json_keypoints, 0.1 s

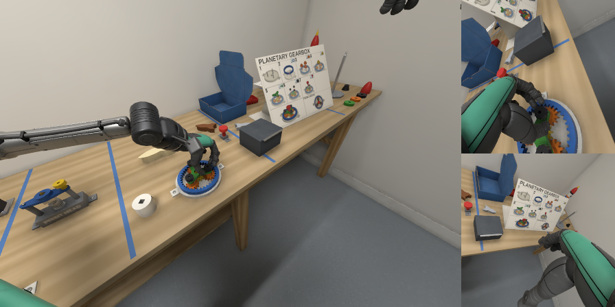R 520 -141 387, 0 1 -100, 99 16 0, 96, tips 15 -12 123, 21 106 124, 4 106 125, -13 107 122, -28 104 102. L 496 195 55, -1 0 -100, -94 35 1, 31, tips 15 -24 124, 24 -70 125, 6 -70 125, -10 -39 65, -21 -38 59. Base. Camera 204 24 385, 72 23 -66, 25 -97 -7
{"right": {"points": [520.0, -142.0, 507.4, 463.1, -150.5, 387.2, 577.7, -132.3, 387.7], "thumb": [15.0, -12.0, 123.1], "index": [21.1, 105.6, 124.2], "middle": [4.0, 106.3, 125.3], "ring": [-12.5, 106.7, 121.6], "little": [-28.1, 104.4, 102.2]}, "left": {"points": [496.9, 195.4, 175.0, 471.9, 204.3, 55.2, 519.5, 186.4, 54.8], "thumb": [15.4, -24.1, 124.0], "index": [23.9, -69.5, 125.3], "middle": [5.9, -70.2, 124.9], "ring": [-9.7, -39.2, 65.2], "little": [-21.3, -38.3, 58.7]}, "base": [0.0, 0.0, 0.000]}

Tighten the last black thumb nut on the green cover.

{"right": {"points": [520.0, -142.1, 507.5, 463.3, -150.5, 387.2, 577.8, -132.3, 387.8]}, "left": {"points": [497.6, 193.7, 175.1, 471.1, 192.1, 55.3, 521.8, 196.7, 54.9], "thumb": [15.2, -24.7, 123.9], "index": [23.9, -69.3, 125.3], "middle": [5.9, -70.8, 125.1], "ring": [-9.7, -40.2, 65.7], "little": [-21.2, -38.8, 59.2]}, "base": [-0.1, 0.1, 0.000]}
